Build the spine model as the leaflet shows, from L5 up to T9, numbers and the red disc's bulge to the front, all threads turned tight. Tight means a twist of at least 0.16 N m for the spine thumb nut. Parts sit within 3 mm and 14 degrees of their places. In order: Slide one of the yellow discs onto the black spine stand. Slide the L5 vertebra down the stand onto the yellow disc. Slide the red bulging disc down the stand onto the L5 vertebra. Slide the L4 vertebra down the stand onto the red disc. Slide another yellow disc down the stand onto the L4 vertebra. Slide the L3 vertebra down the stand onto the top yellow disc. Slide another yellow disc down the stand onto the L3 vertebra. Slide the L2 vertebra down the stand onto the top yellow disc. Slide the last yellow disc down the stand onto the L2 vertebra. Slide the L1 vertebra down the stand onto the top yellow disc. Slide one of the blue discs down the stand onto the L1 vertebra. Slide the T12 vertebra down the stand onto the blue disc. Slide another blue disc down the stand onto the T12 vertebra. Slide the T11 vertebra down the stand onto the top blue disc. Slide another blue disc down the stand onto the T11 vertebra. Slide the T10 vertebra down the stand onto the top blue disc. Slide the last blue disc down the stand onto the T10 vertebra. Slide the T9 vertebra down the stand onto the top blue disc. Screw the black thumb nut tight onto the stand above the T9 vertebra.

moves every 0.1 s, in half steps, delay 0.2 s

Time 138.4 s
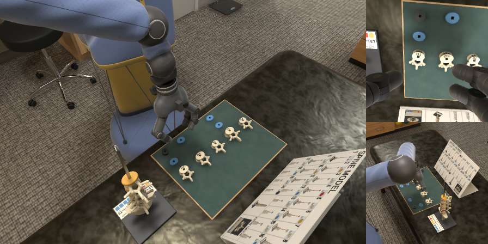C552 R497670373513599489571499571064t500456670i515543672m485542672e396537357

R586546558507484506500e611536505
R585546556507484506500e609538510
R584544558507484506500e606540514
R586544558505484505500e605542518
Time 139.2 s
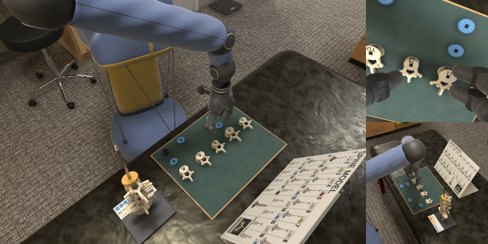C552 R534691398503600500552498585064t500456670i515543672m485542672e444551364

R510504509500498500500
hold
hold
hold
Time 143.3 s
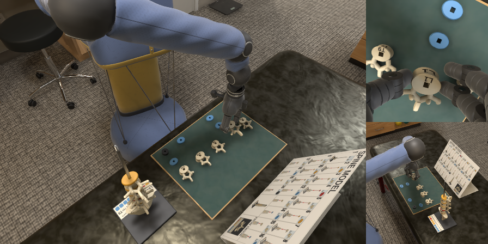C552 R542698401502600502548498588039t500469677i515533678m485527680e452557365

R450418454501502498500e422444483
R448416453e419448487
R449412451500502500500e418448490
R451414452500502500500e421450495
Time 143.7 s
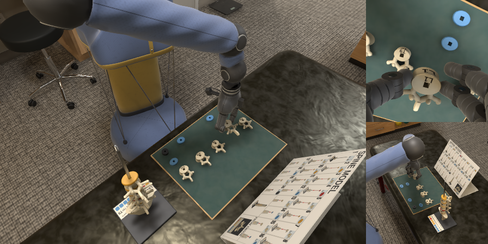C552 R533685393503600502549497587039t500469677i515533678m485527680e436545363

R451414452500502500500e421450500
R451414452e423452502
R451414452499502502500e424454505
R449414451499504502500e425456509
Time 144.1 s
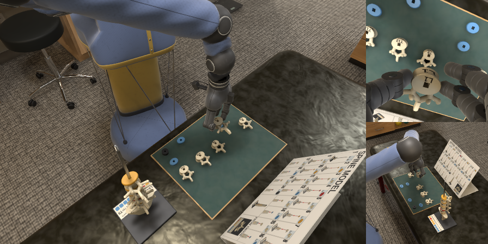C552 R522666382504600502550497587039t500469677i515533678m485527680e418534363

R448414453e427458511
R451414452500502500500e428460514
R451414452e431462517
R451414452499502502500e437464520
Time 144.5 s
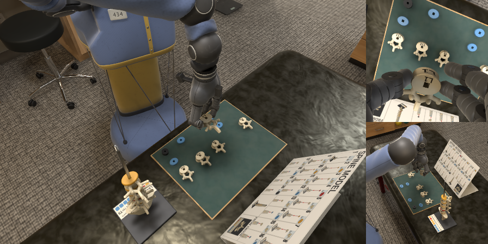C552 R511648371504600501551496586039t500469677i515533678m485527680e401524365

R451414452499502502500e440466521
R451414452500502500500e442466524
R450414454
R451414452499502502500
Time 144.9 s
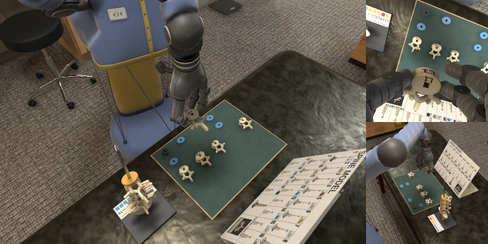C552 R499630360505600502552496585039t500469677i515533678m485527680e386516370

R451414452499504502500
R449414451e459468530
R444424448498502499500e463472530
R439432442e464478526
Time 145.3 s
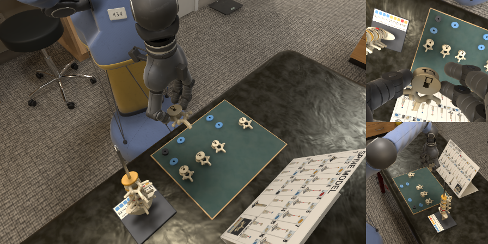C552 R488611349506600502554495584039t500469677i515533678m485527680e375509377

R433448434e466488518
R429464431e470494511
R430482430e472502503
R433498434e476506498
